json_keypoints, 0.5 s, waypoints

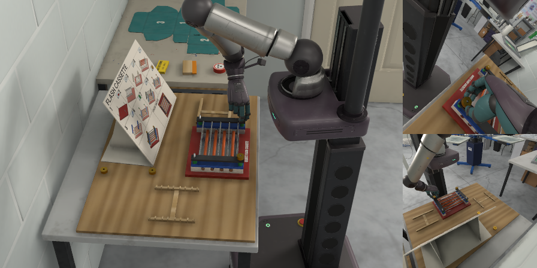R 210 -190 103, 0 0 -100, -7 100 0, 14, tips 8 32 123, 25 61 125, 5 61 124, -10 43 56, -22 42 51. Base. Camera 482 1424 1345, -6 -77 -63, -100 9 -1
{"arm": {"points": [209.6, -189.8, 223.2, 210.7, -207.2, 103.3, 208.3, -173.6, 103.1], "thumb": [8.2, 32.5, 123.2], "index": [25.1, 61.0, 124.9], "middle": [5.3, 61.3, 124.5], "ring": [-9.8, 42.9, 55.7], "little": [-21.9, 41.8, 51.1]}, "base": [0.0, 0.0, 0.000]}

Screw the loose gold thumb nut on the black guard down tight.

{"arm": {"points": [208.8, -189.4, 223.3, 205.9, -199.5, 103.4, 212.3, -180.6, 103.3], "thumb": [25.1, 61.9, 111.0], "index": [21.4, 47.0, 119.4], "middle": [5.2, 48.2, 118.4], "ring": [-10.7, 42.6, 55.8], "little": [-21.3, 41.0, 51.7]}, "base": [-0.1, -0.1, 0.000]}
